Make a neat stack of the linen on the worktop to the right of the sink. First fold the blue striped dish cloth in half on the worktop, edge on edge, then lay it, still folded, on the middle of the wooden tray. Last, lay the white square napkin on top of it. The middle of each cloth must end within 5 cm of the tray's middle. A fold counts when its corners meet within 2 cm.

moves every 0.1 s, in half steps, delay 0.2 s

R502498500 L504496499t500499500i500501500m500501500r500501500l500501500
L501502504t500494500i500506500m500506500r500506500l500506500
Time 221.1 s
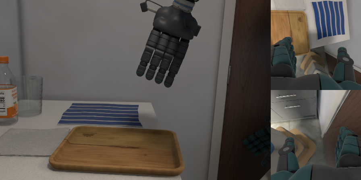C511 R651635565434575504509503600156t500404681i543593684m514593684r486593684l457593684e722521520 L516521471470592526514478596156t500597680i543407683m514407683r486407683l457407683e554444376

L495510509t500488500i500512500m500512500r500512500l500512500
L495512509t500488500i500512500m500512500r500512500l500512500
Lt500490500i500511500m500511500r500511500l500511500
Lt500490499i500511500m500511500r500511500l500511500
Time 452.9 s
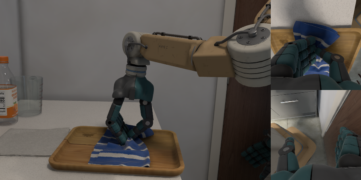C511 R651652565434575504509503600156t500404681i543593684m514593684r486593684l457593684e722537520 L496572452493600501600507494000t500510677i543488682m514488682r486488682l457488682e559505393

L510500499t500513503i500493501m500493501r500493501l500492501
L510502499500500498500t500515503i500494501m500494501r500494501l500494501
L510502499t500515503i500496500m500496500r500496500l500496500
L510502499t500518503i500495500m500495500r500495500l500495500
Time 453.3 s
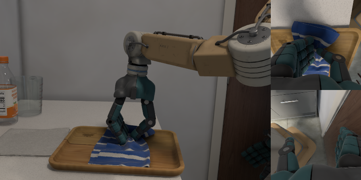C511 R651652565434575504509503600156t500404681i543593684m514593684r486593684l457593684e722537520 L497572452493600501600507494011t500518679i543480684m514480684r486480684l457480684e559505393

L508504499500500498500t500517503
L504504498t500519502i500495500m500495500r500495500l500495500
L502502498500498498500t500517502i500496500m500496500r500496500l500496500
L500502498t500518501i500494500m500494500r500494500l500494500
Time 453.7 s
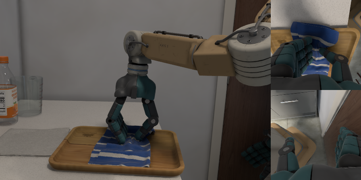C511 R651652565434575504509503600156t500404681i543593684m514593684r486593684l457593684e722537520 L497571452494600501600506493027t500529680i543476684m514476684r486476684l457476684e559505393

L498502500500500500500t500515501i500495500m500495500r500495500l500495500
L500502500t500514501i500495500m500495500r500495500l500495500
L500502498500500500500t500513500i500494500m500494500r500494500l500494500
L498500498
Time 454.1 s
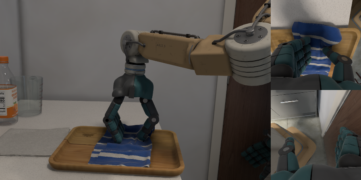C511 R651652565434575504509503600156t500404681i543593684m514593684r486593684l457593684e722537520 L496571452496600501600504494046t500541680i543469684m514469684r486469684l457469684e558505394

L498500498500500500500t500510500i500494500m500494500r500494500l500494500
L498500500t500507500
L498500500t500507500i500494500m500494500r500494500l500494500
L498500500t500505500
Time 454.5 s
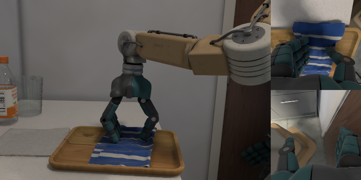C511 R651652565434575504509503600156t500404681i543593684m514593684r486593684l457593684e722537520 L495571452497600501600503494061t500550680i543463684m514463684r486463684l457463684e557505395

L496500501t500505500i500494500m500494500r500494500l500494500
L496500501
L498500500t500501501
Lt500497500i500503499m500503499r500503499l500503499
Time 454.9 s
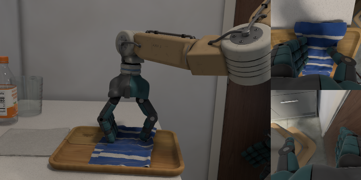C511 R651652565434575504509503600156t500404681i543593684m514593684r486593684l457593684e722537520 L493571452497600501600503494071t500554680i543457684m514457684r486457684l457457684e556505396

Lt500488499i500507499m500507499r500507499l500507499
Lt500480498i500510499m500510499r500510499l500510499
Lt500478497i500509499m500509499r500509499l500509499
Lt500484498i500507499m500507499r500507499l500507499
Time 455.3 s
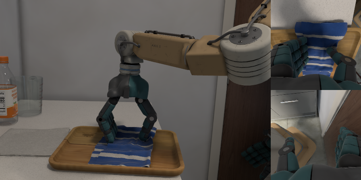C511 R651652565434575504509503600156t500404681i543593684m514593684r486593684l457593684e722537520 L493572452497600501600503494060t500548680i543462683m514462683r486462683l457462683e556505396

Lt500491499i500507500m500507500r500507500l500507500
Lt500498500
Lt500500501i500504500m500504500r500504500l500504500
Li500503500m500503500r500503500l500503500
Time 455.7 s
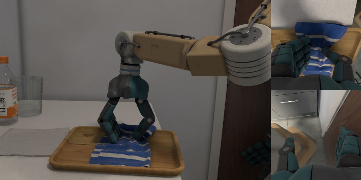C511 R651652565434575504509503600156t500404681i543593684m514593684r486593684l457593684e722537520 L493572452497600501600503494037t500534678i543471683m514471683r486471683l457471683e556506396

Lt500502502
Li500500501m500500501r500500501l500500501
L506496499501500504500t500505501i500494501m500494501r500494501l500494501
Lt500504501i500493501m500493501r500493501l500493501
L508498499t500508501i500488500m500488500r500488500l500488500
L510500499t500504501i500494500m500494500r500494500l500494500
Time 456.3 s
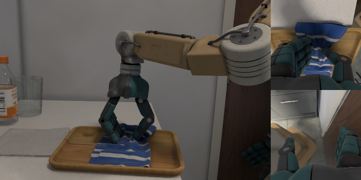C511 R651652565434575504509503600156t500404681i543593684m514593684r486593684l457593684e722537520 L493571452495600501600505494039t500535679i543470683m514470683r486470683l457470683e557505395

L510500499t500505501
L508502499500500498500t500505501
L504504499499500492500t500505502
L502504500501498490500t500506502
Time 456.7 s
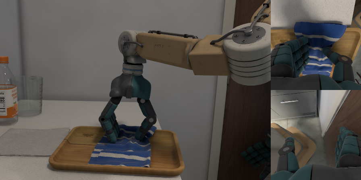C511 R651652565434575504509503600156t500404681i543593684m514593684r486593684l457593684e722537520 L494571452495600501600505494049t500538679i543463683m514463683r486463683l457463683e557505395

hold
L504502499500500498500t500508501i500497500m500497500r500497500l500497500
L504502499r500496500l500496500
L500502500500500502500t500508500i500496500m500496500r500495500l500495500
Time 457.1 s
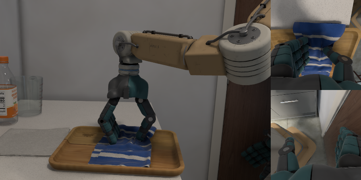C511 R651652565434575504509503600156t500404681i543593684m514593684r486593684l457593684e722537520 L494572452501600501600499494052t500541681i543463683m514463683r486463683l457463683e555505397

L498502500t500508500i500496500m500495500r500494500l500494500
L496502501t500509500i500496500m500495500r500494500l500493500
L496502501t500509500i500495500m500495500r500495500l500492500
L498502500t500509500i500496500m500495500r500495500l500491500
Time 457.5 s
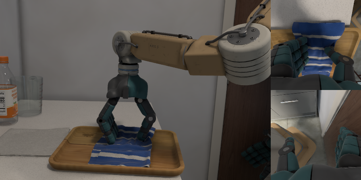C511 R651652565434575504509503600156t500404681i543593684m514593684r486593684l457593684e722537520 L493572452501600501600499494063t500547681i543458683m514458683r486458683l457458683e555506398

L498502500t500509499i500496500m500496500r500494500l500490500
L498502500t500510499i500495500m500494500r500492500l500489500
L498502500t500509499i500495500r500492500l500488500
L496502501t500509500i500495501m500495501r500490501l500487500
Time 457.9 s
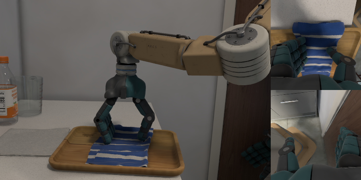C511 R651652565434575504509503600156t500404681i543593684m514593684r486593684l457593684e722537520 L492572452501600501600499494075t500554680i543453683m514453683r486453683l457453683e554506399

L496502501t500508500i500496500m500496500r500491500l500487500
L496502501t500506500r500492500l500488500
Lr500495500l500492500
Lt500496500i500503500m500503500r500502500l500501500
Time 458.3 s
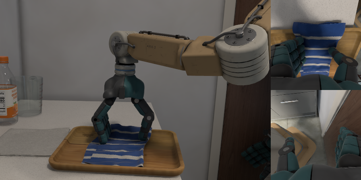C511 R651652565434575504509503600156t500404681i543593684m514593684r486593684l457593684e722537520 L491572452500600500600500494090t500561680i543446683m514446683r486446683l457446683e554506400

Lt500488500i500506500m500506500r500505500l500505500
Lt500482500i500508500m500508500r500508500l500508500
Lt500483500i500507500m500507500r500507500l500507500
Lt500488500i500506500m500506500r500506500l500506500
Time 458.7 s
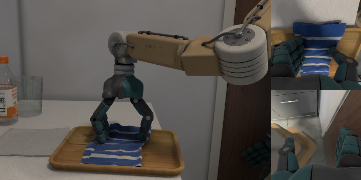C511 R651652565434575504509503600156t500404681i543593684m514593684r486593684l457593684e722537520 L490572452500600500600500494084t500558680i543448683m514448683r486448683l457448683e554506400

Lt500493500i500506500m500506500r500506500l500506500
Lt500497500i500505500m500505500r500505500l500505500
Li500504500m500504500r500504500l500504500
Li500503500m500503500r500503500l500503500
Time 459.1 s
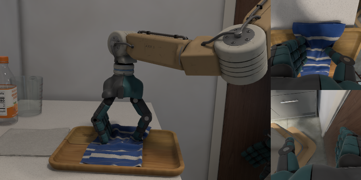C511 R651652565434575504509503600156t500404681i543593684m514593684r486593684l457593684e722537520 L490572452501600500600499494066t500547680i543455683m514455683r486455683l457455683e554506400

Lt500499500
L504498499
L504486499t500500501
L508472499500500502500
L522462497501500506500t500503500i500497500m500497500r500497500l500497500
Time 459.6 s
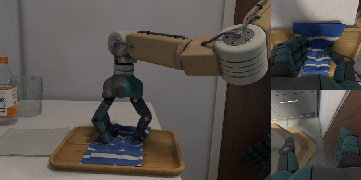C511 R651652565434575504509503600156t500404681i543593684m514593684r486593684l457593684e722537520 L490571452500600501600500494063t500547680i543458683m514458683r486458683l457458683e553505399

L534462498501500508500
L542470499501500510500t500505500i500493500m500493500r500493500l500493500
L542482499501500510500t500502500i500496500m500496500r500496500l500496500
L540486497501500510500
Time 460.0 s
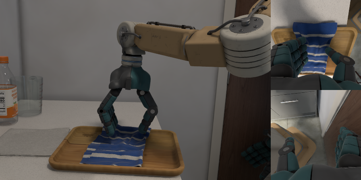C511 R651652565434575504509503600156t500404681i543593684m514593684r486593684l457593684e722537520 L496564452494600501600506494068t500549680i543455683m514455683r486455683l457455683e556499391

L536486497499500510500i500501500m500501500r500501500l500501500
L530486500501500506500
L520490499500500502500
L510494499
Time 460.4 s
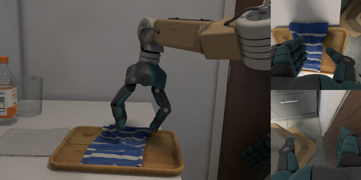C511 R651652565434575504509503600156t500404681i543593684m514593684r486593684l457593684e722537520 L504562452487599501599513494071t500550680i543453683m514453683r486453683l457453683e560495384

L504498499500500500500
hold
hold
L496496501500502500500t500499500
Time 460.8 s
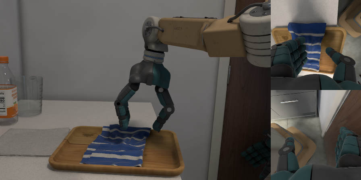C511 R651652565434575504509503600156t500404681i543593684m514593684r486593684l457593684e722537520 L504562451486599501599514494071t500550680i543454683m514454683r486454683l457454683e560495383

L486496502500504498500t500495500i500502500m500502500r500502500l500502500
L476498503499504496500t500498500
L468500502499506496500t500497500
L466500502499508496500t500489499i500505500m500505500r500505500l500505500
L468500502499506496500t500495500
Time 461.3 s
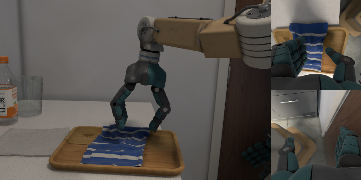C511 R651652565434575504509503600156t500404681i543593684m514593684r486593684l457593684e722537520 L500562452488599501599512491067t500548680i543455683m514455683r486455683l457455683e557496387

L468500502499506496500t500495500i500505500m500505500r500505500l500505500
L466500502499508496500t500495500i500505500m500505500r500505500l500505500
L468500502498508498500i500505500m500505500r500505500l500505500
L468498502498506498500t500495500i500505500m500505500r500505500l500505500
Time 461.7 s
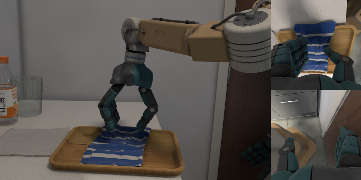C511 R651652565434575504509503600156t500404681i543593684m514593684r486593684l457593684e722537520 L492563452493600502599507485057t500542680i543460683m514460683r486460683l457460683e553499393

L466498502499506496500t500495500i500505500m500505500r500505500l500505500
L466500504499506496500t500495500i500505500m500505500r500505500l500505500
L470502504500506498500t500495500i500505500m500505500r500505500l500505500
L476504501500506500500t500495500i500505500m500505500r500505500l500505500
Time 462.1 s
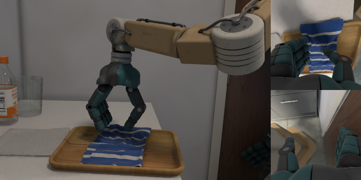C511 R651652565434575504509503600156t500404681i543593684m514593684r486593684l457593684e722537520 L484564453497600502598503480046t500537680i543465683m514465683r486465683l457465683e549501401

L490512499t500495500i500505500m500505500r500505500l500505500
L502518498498500500500t500495500i500505500m500505500r500505500l500505500
L506516497t500496500i500504500m500504500r500504500l500504500
L504510501t500494498
